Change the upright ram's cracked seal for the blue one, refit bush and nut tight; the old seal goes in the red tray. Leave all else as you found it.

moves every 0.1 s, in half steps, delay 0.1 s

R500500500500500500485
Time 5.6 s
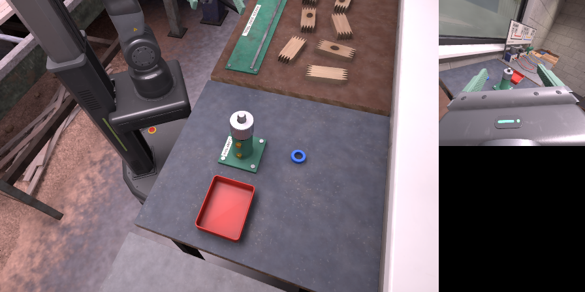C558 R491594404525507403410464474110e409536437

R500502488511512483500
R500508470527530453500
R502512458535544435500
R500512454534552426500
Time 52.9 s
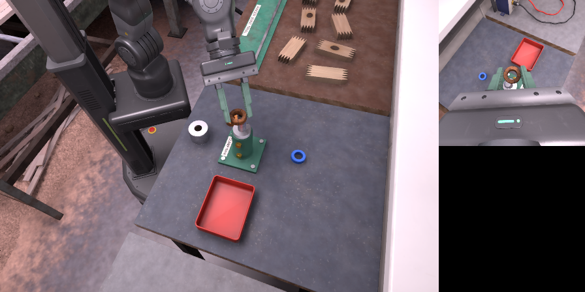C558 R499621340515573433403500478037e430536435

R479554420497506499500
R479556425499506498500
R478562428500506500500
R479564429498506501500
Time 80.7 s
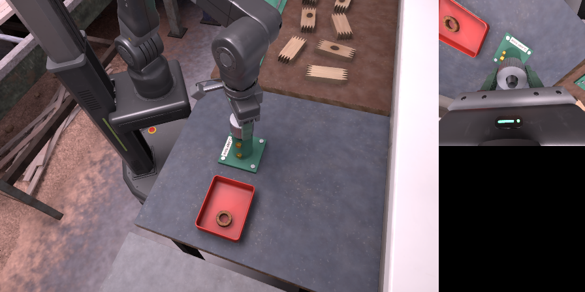C558 R500638349500600500490500600057e449542417

R503504501500606500500
R503504501500608500500
R503502501500608500500
R502502499500606500500
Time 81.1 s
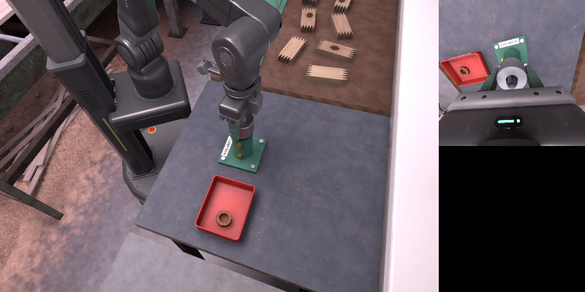C558 R500638350500600500557500582057e449542417

R502502499500606500500
R502502499500606500500
R502502499500606500500
R502502499500606500500
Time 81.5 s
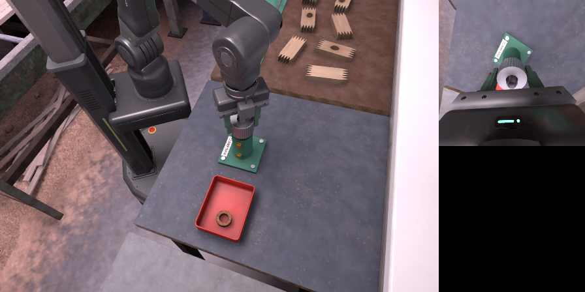C558 R501638350500600500600500507057e449542417

R501502497500608500500
R499502498500608500500
R499502498500606500500
R499502498500606500500
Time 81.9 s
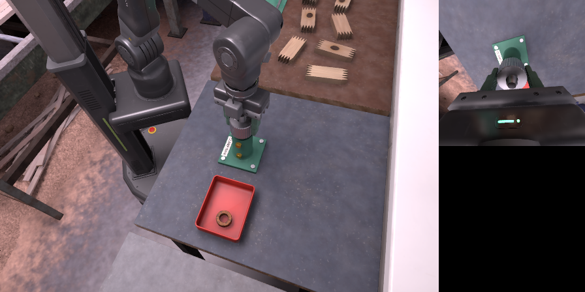C558 R501638350500600500580500441057e449542417

R499502498500606500500
R499502498500606500500
R498502501500608500500
R498504501500602500514
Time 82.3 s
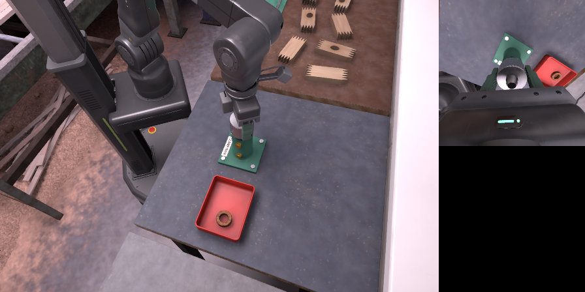C558 R501639350500600500514500401057e449542417

R498504501500572500500
R498504501500538500500
R498504501500516500500
hold
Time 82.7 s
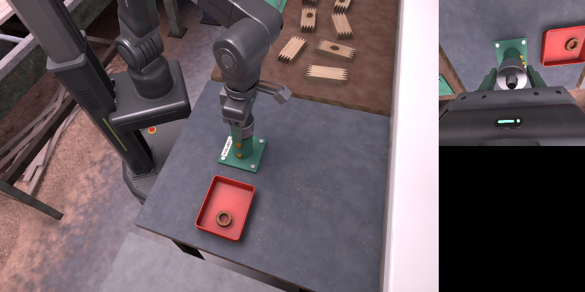C558 R501639349500600500461500408072e450542416

hold
hold
hold
R499500503500456500500
R499500503500412500500
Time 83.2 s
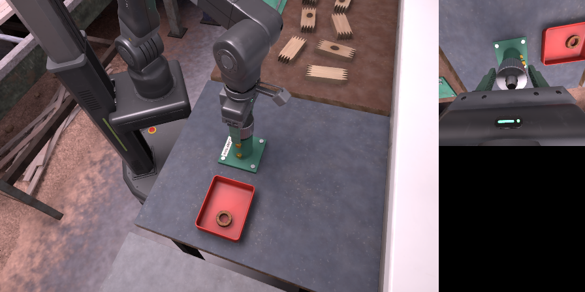C558 R501639349500600500459500409071e450542416

R498498501500396500500
R498498501500396500500
R498498501500396500500
R499500503502394499500
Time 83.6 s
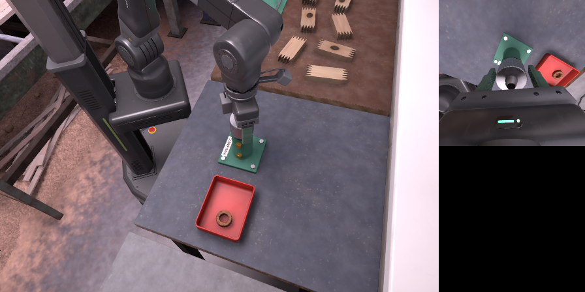C558 R501639349500600500530500404071e450542416

R499500503502394499500
R498498501500396500500
R498498501500396500500
R499498503500394500500
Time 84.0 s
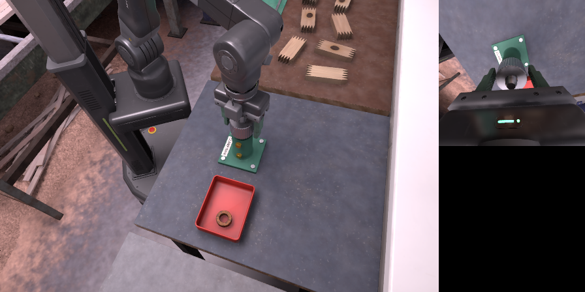C558 R501639349500600501589501455071e450542416

R499500503500394500500
R499500503499396498500
R498498501500396500500
R498498501500396500500
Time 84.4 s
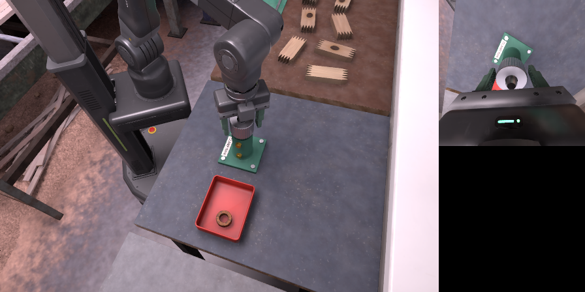C558 R501639349500600500595500532071e450542416

R501500502500394500500
R499500503500394500500
R498498501500396500500
R498498501500396500500
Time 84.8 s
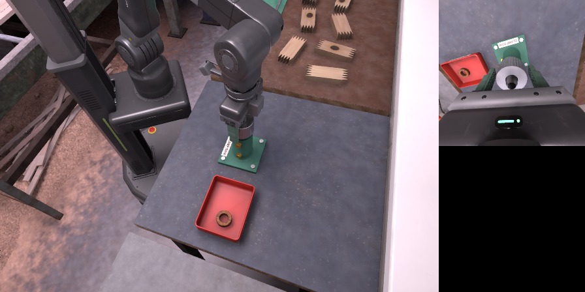C558 R501639349500600500533500594071e450542416

R498498501500394500500
R499498503500394500500
R499498503500396500500
R499500503500396500500
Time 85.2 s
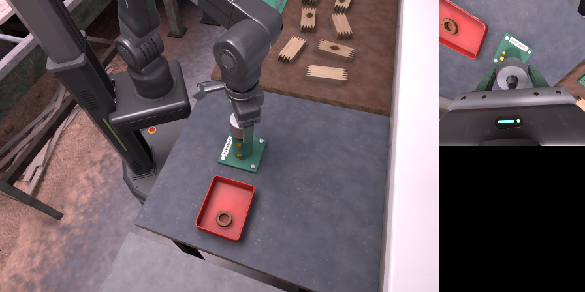C558 R501639349500600500455500590071e450542416

R500500500499396498500
R500498500499394498500
R498498501500394500500
R499498503500396500500
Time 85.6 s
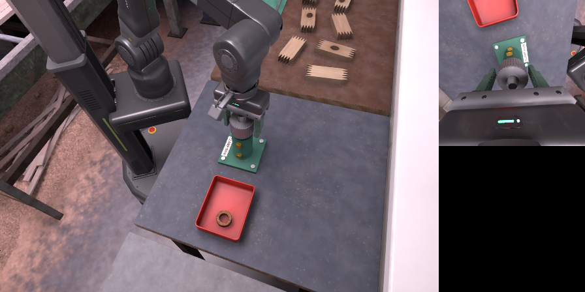C558 R501639349500600500405500530071e449542417

R499500503500396500500
R499500503500400500475
R498498501500430500500
R498498501500462500500
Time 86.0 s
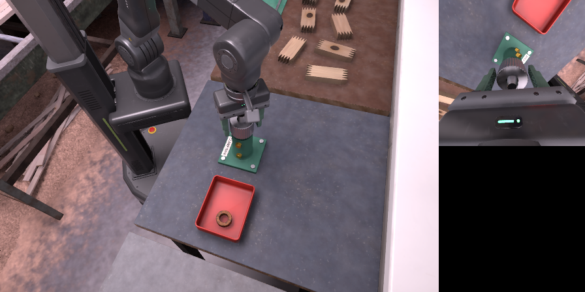C558 R501639349500600500407500464071e450542416

R498498501499484498500
hold
hold
hold
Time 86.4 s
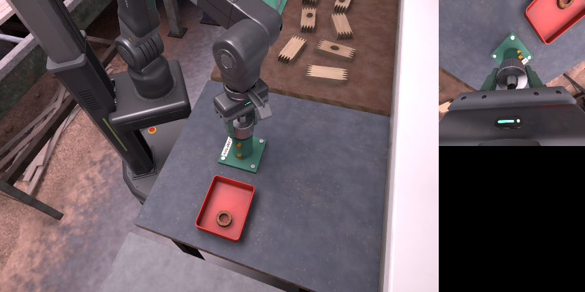C558 R501639349500600500415500448058e449542417

hold
R499498503500544500500
R499498503500590500500
R499498503500604500500
R499498503500604500500
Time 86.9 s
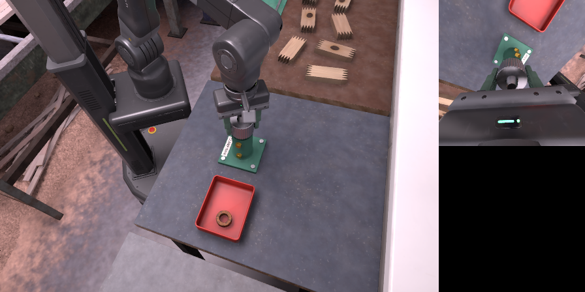C558 R501639349500600500400500498058e449542417

R501498502500604500500
R501498502500606500500
R501498502500606500500
R501498502500604500500
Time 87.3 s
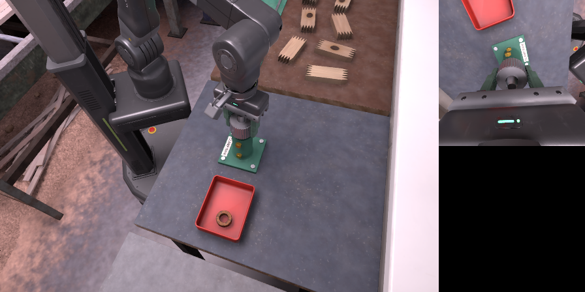C558 R501639349500600500423500563058e449542417

R501498502500604500500
R501498502500606500500
R503498501500606500500
R503498501500606500500
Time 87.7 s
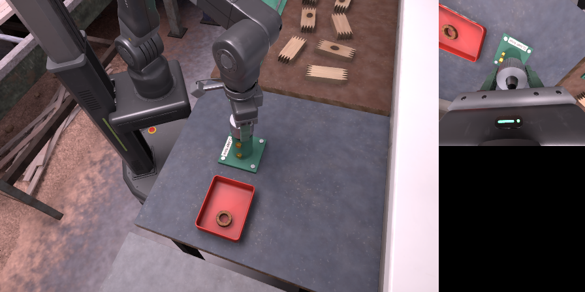C558 R500639349500600500491500600058e449542417

R503498501500604500500
R503498501500604500500
R503498501500606500500
R502498499500606500500
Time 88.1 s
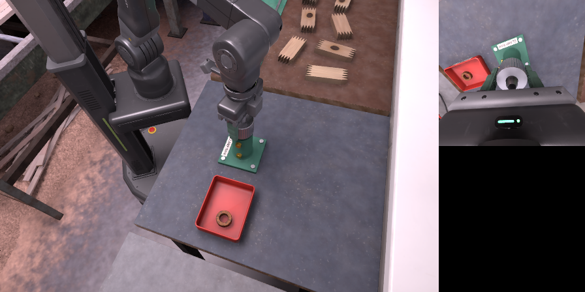C558 R500639350500600500565500576058e449542417

R502498499500604500500
R502498499500604500500
R502498499500606500500
R502498499500606500500
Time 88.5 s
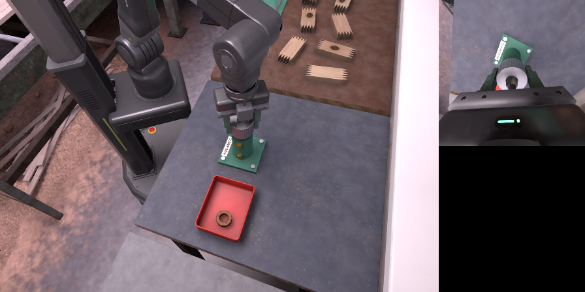C558 R501640350500600500600500506058e450542416

R502498499500604500500
R500498500500604500500
R500498500500606500500
R499498498500606500500
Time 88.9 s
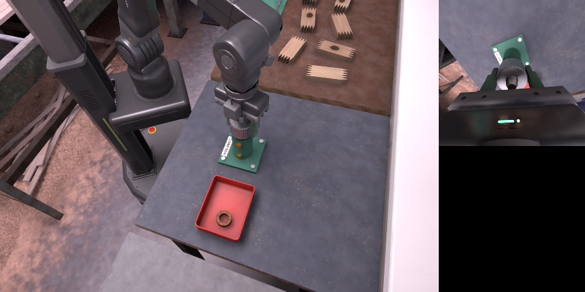C558 R501640350500600500567500425058e450542416

R499498498500604500500
R500498500500604500500
R500498500500606500500
R498498501500600500513
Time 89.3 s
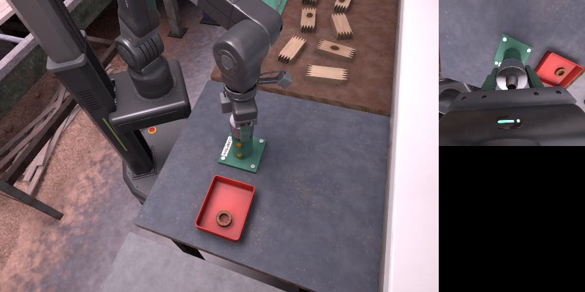C558 R501640349500600500493500400058e450542416

R498498501500570500500
R498498501500538500500
R498498501500516500500
hold
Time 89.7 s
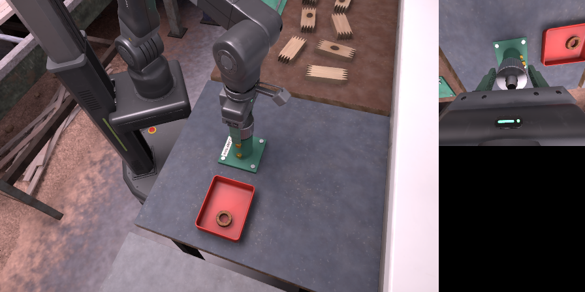C558 R501640349500600500458500409071e449542416

hold
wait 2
R499500503500456500500
R499500503500412500500
R499498503500396500500
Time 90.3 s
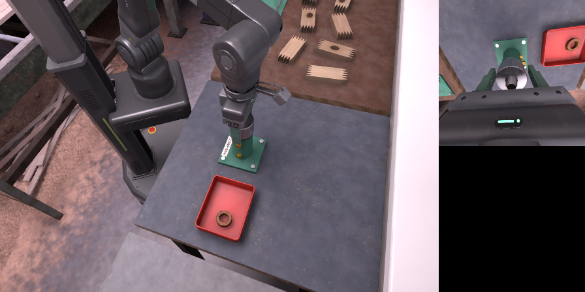C558 R501640349500600500471500404071e450542416

R499498503500394500500
R498498501500394500500
R498498501500394500500
R498498501500396500500
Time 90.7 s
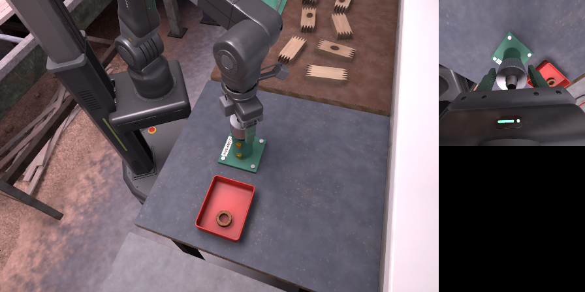C558 R501640349500600500557500418071e450542416

R499500503500396500500
R499500503500394500500
R499498503500394500500
R498498501500396500500
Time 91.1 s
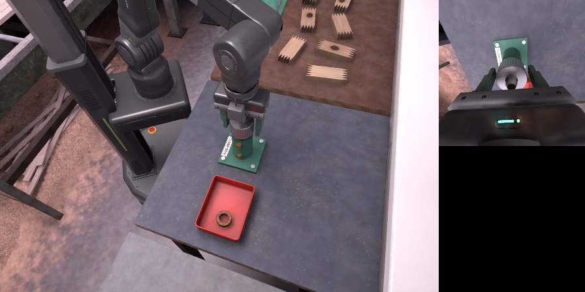C558 R501640349500600500596500474071e450542416

R498498501500396500500
R500500500500394500500
R501500502500394500500
R499498503500396500500
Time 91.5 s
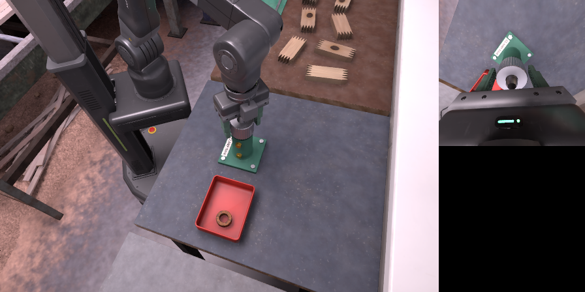C558 R501640349500600500586500551071e450542416

R498498501500396500500
R498498501500394500500
R499500503500394500500
R499500503500396500500
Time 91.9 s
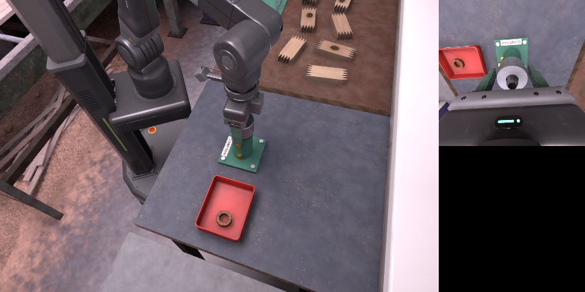C558 R501640349500600500513500599071e450542416

R498498501500396500500
R498498501500394500500
R499498503500394500500
R499500503499396498500
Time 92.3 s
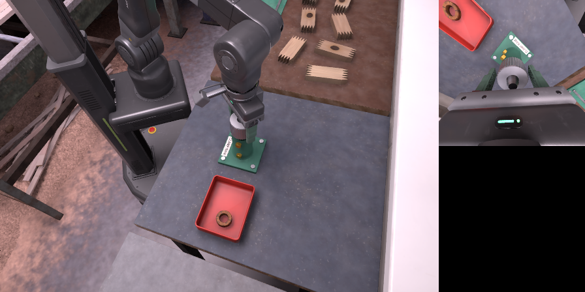C558 R501640349500600500438500579071e450542416

R498500501499396498500
R498498501500394500500
R501498502500394500500
R501498502500396500500
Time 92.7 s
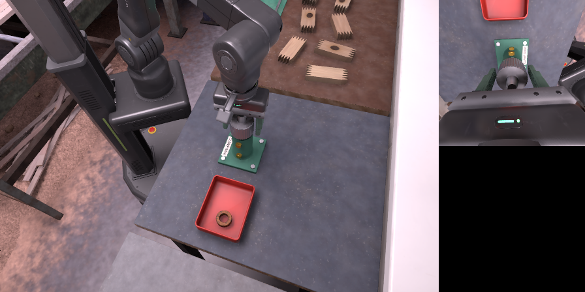C558 R501640349500600500401500510071e450542416

R498498501499402498475
R498500501499430498500
R499500503500462500500
R499498503500484500500
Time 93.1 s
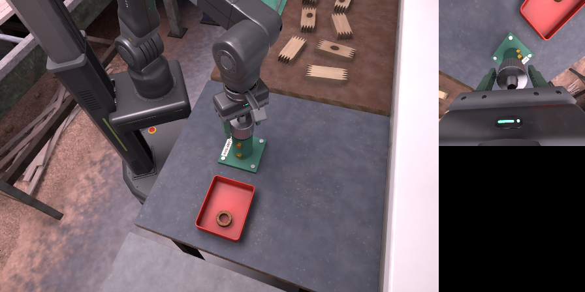C558 R501640349501600500411500454068e449542416

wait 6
R499496503
hold
hold
R499496503500544500500
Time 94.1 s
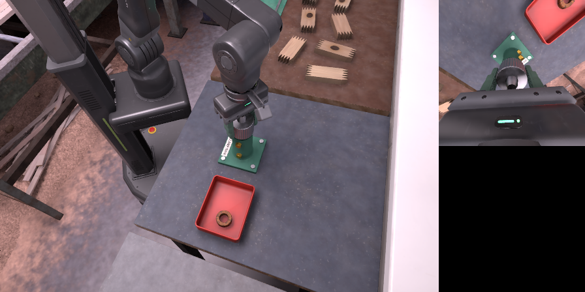C558 R501640349500600500415500448058e449542416

R499496503500588500500
R499496503500604500500
R499496503500606500500
R499496503500606500500
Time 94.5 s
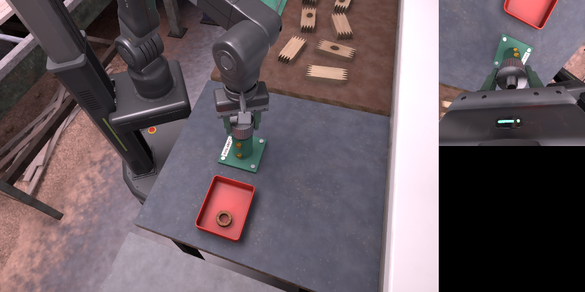C558 R501640349500600500400500497058e449542417

R501496502500606500500
R501496502500606500500
R501496502500606500500
R501496502500606500500
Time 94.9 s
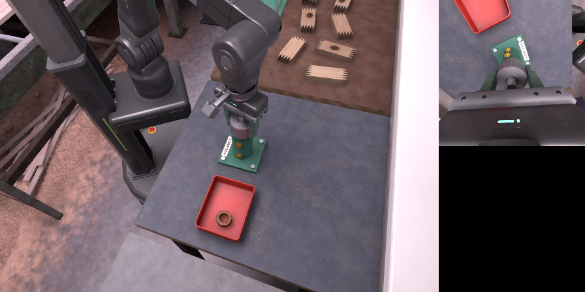C558 R501640349500600500428500570058e449542417

R501496502500606500500
R501496502500606500500
R501496502500606500500
R503496501500606500500
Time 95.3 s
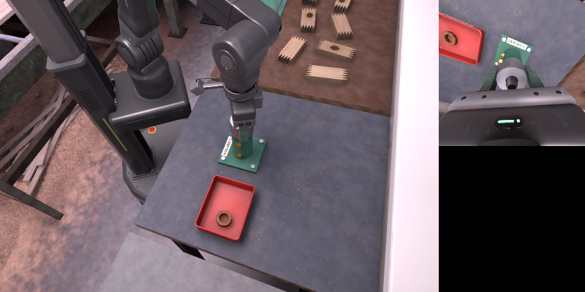C558 R500640349500600500500500600058e449542417

R503496501500606500500
R503496501500606500500
R503496501500606500500
R502496499500608500500
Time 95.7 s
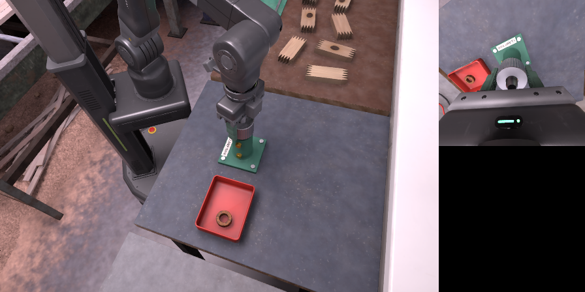C558 R500640350500600500578500562058e450542416

R502496499500608500500
R502496499500606500500
R502496499500606500500
R500496500500606500500
